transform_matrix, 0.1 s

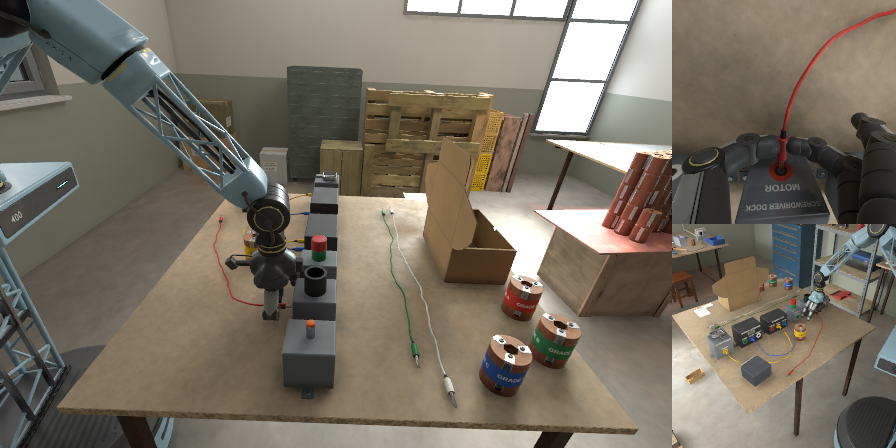R 721 -229 817, 2 9 -100, 24 96 10, 5, tips 0 -17 157, 30 96 176, 0 12 159, -30 95 176. Base. Camera 697 -836 1360, 23 86 -46, 97 -24 4
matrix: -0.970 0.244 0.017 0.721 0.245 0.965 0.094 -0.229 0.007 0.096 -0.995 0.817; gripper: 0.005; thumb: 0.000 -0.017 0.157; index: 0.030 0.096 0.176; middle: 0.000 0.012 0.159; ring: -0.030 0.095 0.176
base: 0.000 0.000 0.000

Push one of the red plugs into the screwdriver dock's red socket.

matrix: -0.976 0.212 0.045 0.726 0.215 0.972 0.091 -0.230 -0.025 0.098 -0.995 0.816; gripper: 0.000; thumb: 0.000 0.002 0.145; middle: 0.000 -0.017 0.138
